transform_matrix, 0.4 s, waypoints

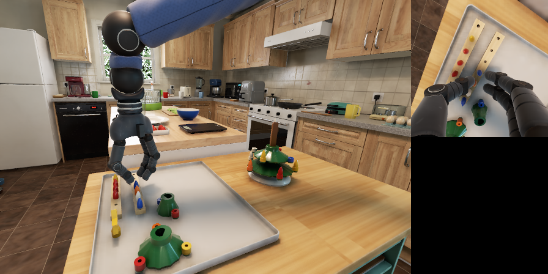R 861 55 67, 2 -3 -100, 10 -99 4, 18, tips 0 -21 176, 15 19 178, -15 19 178. Base. Camera 370 261 318, 69 -67 -26, -69 -72 3
matrix: 0.995 0.099 0.018 0.861 0.099 -0.994 -0.034 0.055 0.014 0.036 -0.999 0.067; gripper: 0.018; thumb: 0.000 -0.021 0.176; index: 0.015 0.019 0.178; middle: -0.015 0.019 0.178
base: 0.000 0.000 0.000

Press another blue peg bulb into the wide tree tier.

matrix: 0.995 0.099 0.018 0.862 0.099 -0.994 -0.034 0.055 0.014 0.035 -0.999 0.045; gripper: 0.009; thumb: 0.000 -0.017 0.176; index: 0.015 0.014 0.178; middle: -0.015 0.015 0.178
